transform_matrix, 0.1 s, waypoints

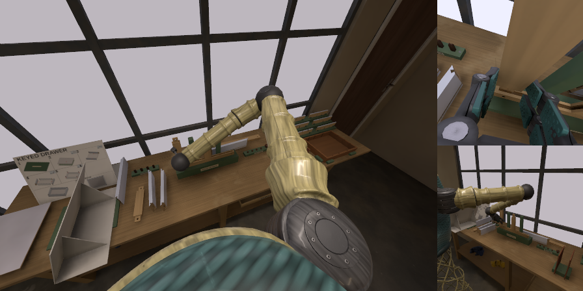R 726 -241 985, 67 -22 -71, -31 -95 0, 44. Base. Head -39 43. Camera 115 -52 1670, 57 -46 -68, -62 -78 0
matrix: 0.675 -0.307 0.671 0.726 -0.216 -0.952 -0.218 -0.241 0.706 0.003 -0.709 0.985; gripper: 0.044
base: 0.000 0.000 0.000
head: -0.675 0.754

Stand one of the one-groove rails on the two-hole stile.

matrix: 0.675 -0.306 0.671 0.726 -0.214 -0.952 -0.219 -0.240 0.706 0.004 -0.708 0.983; gripper: 0.034
